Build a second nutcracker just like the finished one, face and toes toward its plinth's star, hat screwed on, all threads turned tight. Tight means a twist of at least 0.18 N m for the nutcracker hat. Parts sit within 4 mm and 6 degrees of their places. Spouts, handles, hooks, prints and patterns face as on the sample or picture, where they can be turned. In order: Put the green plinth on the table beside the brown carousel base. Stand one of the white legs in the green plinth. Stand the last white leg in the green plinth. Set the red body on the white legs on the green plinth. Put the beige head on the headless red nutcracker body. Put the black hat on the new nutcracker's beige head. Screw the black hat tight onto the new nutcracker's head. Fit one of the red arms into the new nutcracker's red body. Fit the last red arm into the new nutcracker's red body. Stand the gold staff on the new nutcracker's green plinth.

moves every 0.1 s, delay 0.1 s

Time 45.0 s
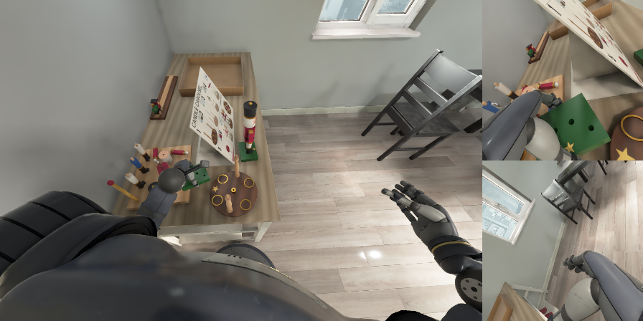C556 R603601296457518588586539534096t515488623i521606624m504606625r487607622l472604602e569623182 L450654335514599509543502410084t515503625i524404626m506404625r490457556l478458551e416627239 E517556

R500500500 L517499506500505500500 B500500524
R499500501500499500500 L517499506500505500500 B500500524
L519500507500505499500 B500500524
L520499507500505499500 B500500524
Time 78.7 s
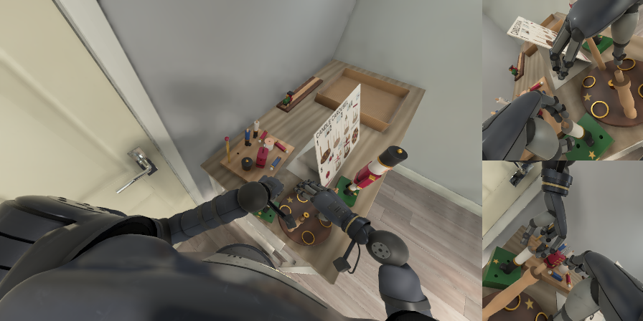C556 R557637299486588545443456569096t515488623i521606624m504606625r487607622l472604602e585620185 L527644305499600500434499425035t515477624i524428625m507427625r490460564l478461559e441633274 E517556

L500509501499504501500t500493500i500505500m500505500
L500507501t500494500i500504500m500505500
L500504501500501500500t500496500i500505500m500505500
Lt500501500i500505500m500505500
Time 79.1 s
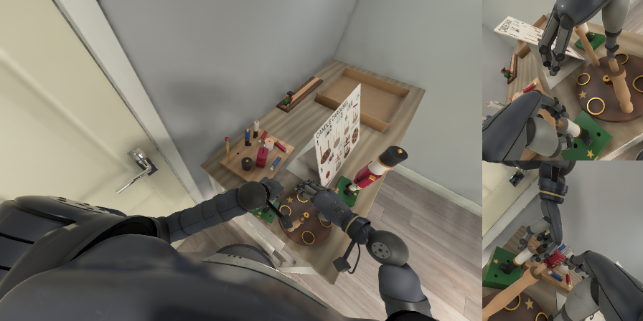C556 R557637299486588545443456569096t515488623i521606624m504606625r487607622l472604602e585620185 L527648305498600498430497429025t515471624i524431625m507430625r490460566l478461560e439632274 E517556

Li500502500m500505500
Li500499500m500505500
L500502500m500505500
L500504499t501497499i500502499m500501499
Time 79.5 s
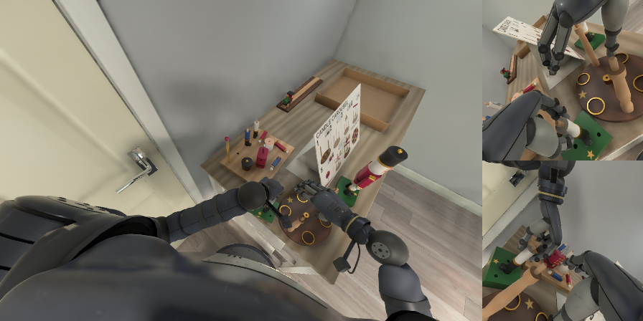C556 R557637299486588545443456569096t515488623i521606624m504606625r487607622l472604602e585620185 L527648306498600498429497429022t515472625i524434626m507436626r490460566l478461560e439632274 E517556

Lt501491498i499505499m500503498r500499499l501500498
Lt501490498i499506499r500500497
Lt501490498m499504499l501500497
Lt501489497i499506498m499505498r500500497
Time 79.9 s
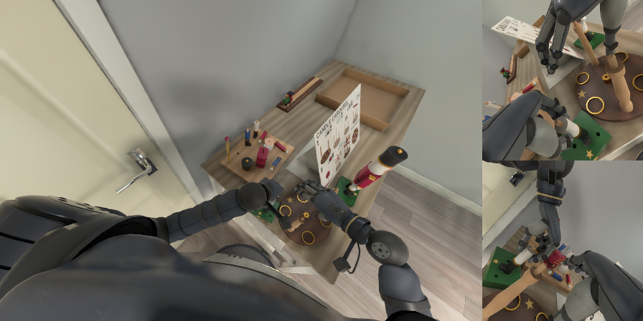C556 R557637299486588545443456569096t515488623i521606624m504606625r487607622l472604602e585620185 L527649306498600498429497429019t515470624i524435625m507438625r490460564l479461558e438632274 E517556

Lt501487496i499507498m500506498r500500497l501500497
L498500500501496500500m500505498r500500497
L497500499501492499500i499508498m500505498r500500497l500500498
L498500499501493499500r500499497l500500498
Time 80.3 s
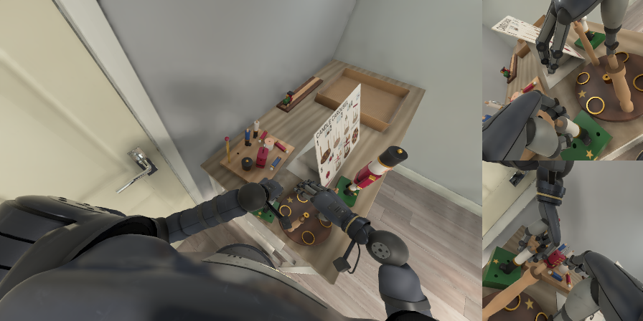C556 R557637299486588545443456569096t515488623i521606624m504606625r487607622l472604602e585620185 L527649306498600498430498429018t515469624i523435625m506439625r490460561l479461555e438632273 E517556

hold
Lm500506498r500499498l500499498
hold
hold
L499500500500496500500t503487497r500499499l500499499
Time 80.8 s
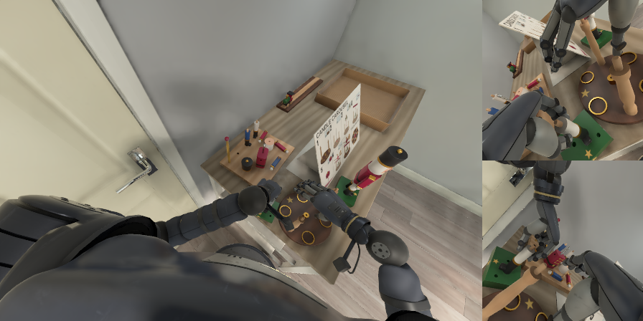C556 R557637299486588545443456569096t515488623i521606624m504606625r487607622l472604602e585620185 L527649305499600500435499424018t514469624i524435625m506439625r490459558l479460552e438633271 E517556

L499500501500493500500
hold
Lt503486496r499499499l500499499
Lt503484495i499509498m499507497
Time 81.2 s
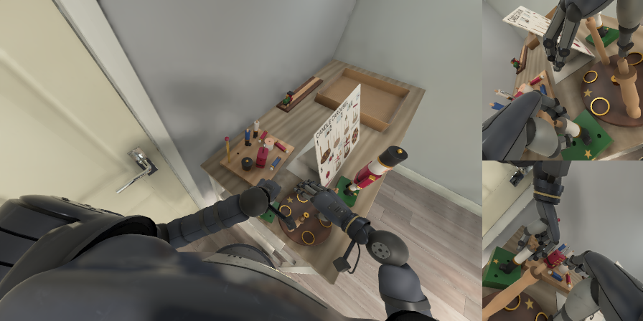C556 R557637299486588545443456569096t515488623i521606624m504606625r487607622l472604602e585620185 L526649306499600500440499420018t514470624i524435625m506439625r490458556l478459551e440633270 E517556

Lt504482494i499510497m499508497r499499499
Lt504484495i499509497m500507497r500499500
L500499500t503487496i498508498m500504498
L500497500t502490498i499506499m500503499
